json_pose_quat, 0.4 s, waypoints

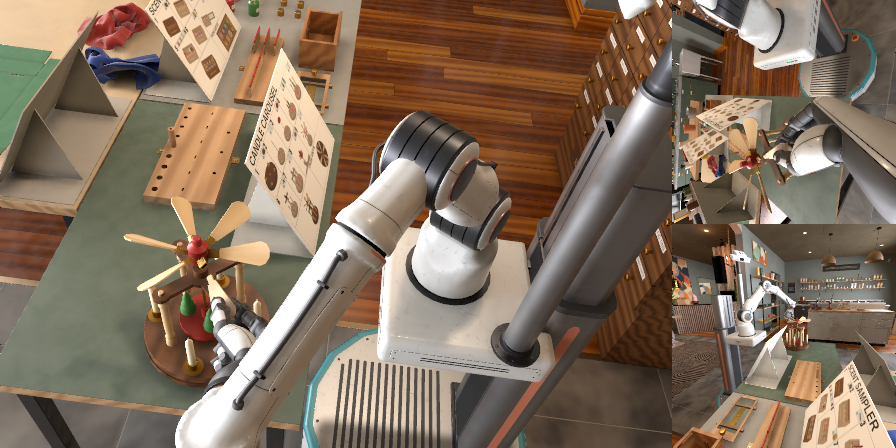R 449 253 266, 60 -78 -16, -62 -33 -71, 0, tips 23 58 176, 30 80 177, 5 76 175, -14 57 94, -30 56 85. Base. Camera 286 770 1059, 1 -68 -74, -99 -10 9
{"arm": {"position": [0.449, 0.253, 0.266], "rotation": [0.035, 0.498, -0.577, 0.646], "gripper": 0.000, "thumb": [0.023, 0.058, 0.176], "index": [0.030, 0.080, 0.177], "middle": [0.005, 0.076, 0.175], "ring": [-0.014, 0.057, 0.094], "little": [-0.030, 0.056, 0.085]}, "base": [0.000, 0.000, 0.000]}

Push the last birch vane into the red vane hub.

{"arm": {"position": [0.458, 0.241, 0.268], "rotation": [0.034, 0.473, -0.578, 0.664], "thumb": [0.023, 0.063, 0.175], "index": [0.030, 0.077, 0.176], "middle": [0.005, 0.074, 0.174], "little": [-0.030, 0.056, 0.084]}}
